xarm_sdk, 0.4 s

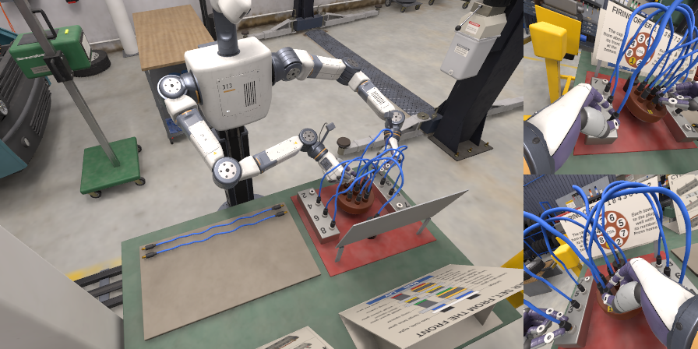R 503 279 133, 36 75 -55, 91 -40 5, 2, tips 16 34 124, 16 58 125, 7 45 63, -10 43 56, -22 41 51. L 478 417 91, 8 -83 -56, -100 -8 -3, 3, tips 17 -34 124, 16 -58 126, 6 -45 63, -10 -43 56, -22 -42 51. Base. Camera 1010 -290 902, -63 26 -73, 41 91 -4
right.set_servo_cartesian([503.2, 278.9, 133.4, 174.7, -56.2, 70.8])
right.set_gripper_position(20)
right.move_thumb(16.0, 34.4, 123.7)
right.move_index(16.1, 58.4, 125.2)
right.move_middle(6.9, 45.0, 62.8)
right.move_ring(-10.0, 43.3, 56.1)
right.move_little(-21.8, 41.4, 51.0)
left.set_servo_cartesian([477.6, 416.7, 91.4, -177.1, -56.0, -87.6])
left.set_gripper_position(25)
left.move_thumb(16.9, -33.8, 124.2)
left.move_index(15.7, -58.3, 125.5)
left.move_middle(6.3, -45.0, 62.5)
left.move_ring(-10.1, -43.1, 55.7)
left.move_little(-21.9, -41.9, 50.7)
base.move(0.0, 0.0, 0.0)

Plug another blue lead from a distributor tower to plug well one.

right.set_servo_cartesian([501.0, 282.4, 113.9, 175.0, -55.5, 70.5])
right.set_gripper_position(0)
right.move_thumb(19.7, 71.9, 104.1)
right.move_index(24.1, 20.4, 102.2)
right.move_middle(6.9, 45.0, 62.2)
right.move_ring(-10.0, 43.3, 55.4)
right.move_little(-21.1, 40.7, 51.2)
left.set_servo_cartesian([474.3, 415.9, 71.1, -178.7, -56.0, -86.3])
left.set_gripper_position(0)
left.move_thumb(20.7, -68.9, 107.1)
left.move_index(23.2, -24.8, 107.0)
left.move_middle(6.2, -45.1, 62.5)
left.move_ring(-10.2, -43.3, 55.6)
left.move_little(-21.6, -41.9, 50.6)
base.move(0.0, 0.1, 0.0)
